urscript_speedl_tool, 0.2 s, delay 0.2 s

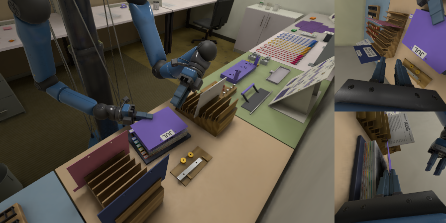R -48 576 569, 100 4 -9, 3 -100 -2, 4. L 54 416 491, -47 61 -63, 37 79 49, 26. Base. Camera 656, 3 68 73, 100 -5 0

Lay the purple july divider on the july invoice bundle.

speedl(in_tool([-0.003, -0.001, 0.003, 0.11, 0.00, 0.11]), a=5) # right
rq_move(255) # right
speedl(in_tool([0.000, 0.000, 0.000, 0.00, 0.00, 0.00]), a=5) # left
rq_move(185) # left
set_base([0.000, 0.000, 0.00])
